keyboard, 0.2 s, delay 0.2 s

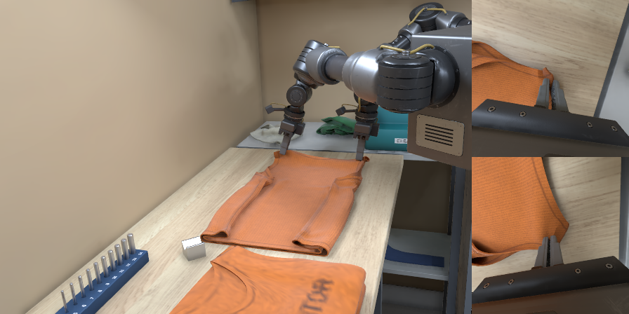R 359 527 1481, -13 99 6, 37 0 93, 3. L 124 525 1590, -28 95 13, 37 -1 93, 7. Base. Camera 1470, -3 32 95, 100 8 0

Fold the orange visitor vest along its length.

R> r19 w2 x2 L> a1 r18 s2 i1 j1 x1
